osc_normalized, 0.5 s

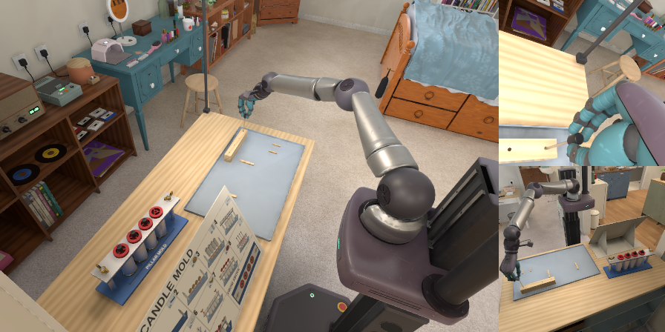R 624 -511 141, 0 0 -100, 88 -47 0, 8, tips 15 34 124, 24 57 125, 6 56 125, -10 40 64, -21 39 58. Base. Camera 279 539 891, 20 -69 -70, -93 -35 8

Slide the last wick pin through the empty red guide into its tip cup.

[0.007, 0.017, 0.413, 0.002, 0.001, 0.041, 0.91, 0.000, 0.000, 0.000, 0.000, 0.000, 0.000, 0.000, 0.000, 0.000, 0.000, 0.000, 0.000, 0.000, 0.000, 0.000, 0.000, 0.000, 0.000]
